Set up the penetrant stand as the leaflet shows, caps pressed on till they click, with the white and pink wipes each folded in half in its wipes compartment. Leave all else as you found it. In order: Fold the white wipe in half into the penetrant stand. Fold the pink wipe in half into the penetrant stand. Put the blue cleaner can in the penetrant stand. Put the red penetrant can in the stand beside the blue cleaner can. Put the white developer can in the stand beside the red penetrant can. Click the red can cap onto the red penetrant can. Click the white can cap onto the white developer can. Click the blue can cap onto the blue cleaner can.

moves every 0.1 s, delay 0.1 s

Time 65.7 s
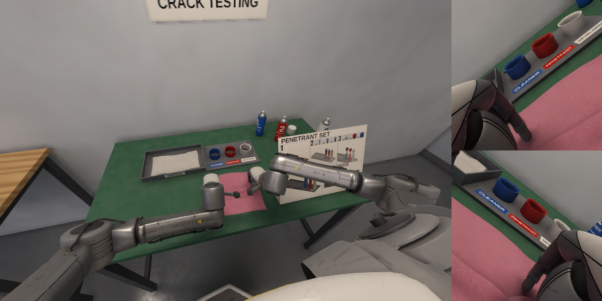C544 R529666362497599511477488597012t516532634i517573636m507547580r489544571e618599306 L485666355497599514517515403009t516465633i516428636m507453580r489457571e412614281 E478544

R500500492500498500500t500499500 L500500495t499507501
R500500490500497500500t500497501 L500500494t499509502
R501499490500497500500t499496501 L501501494t498509502
R501499491500497500500t499495501 L501501494t498509502e500498501
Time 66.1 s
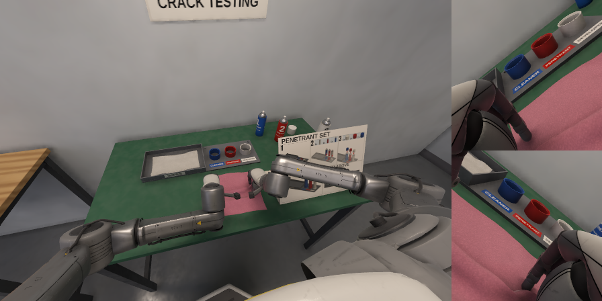C544 R529666359497599511473489596010t516533633i517573636m507547580r489544571e619598305 L485666354497599515517515403011t516467633i516428636m507453580r489457571e411615281 E478544

R500500492t499495501 L501501494t498510502
R500500494500499499500t499495501 Lt498511502
R500500495499499499500t499494501 Lt498511502
Rt499493502 L500502497t498512502
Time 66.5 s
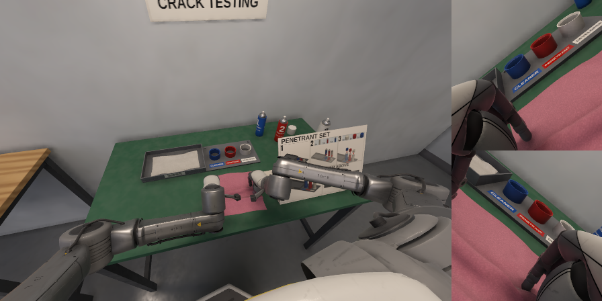C544 R529666357497599511471489595011t516532633i517573636m507547580r489544571e621597304 L485666353497599515517515403012t516468634i516428636m507453580r489457571e411614281 E478544

Lt498512502
Rt499493502 Lt498513502
Rt499492501 Lt498514502
Rt499491501 L500502497
Lt498515501
R500501499498503500500t499491501
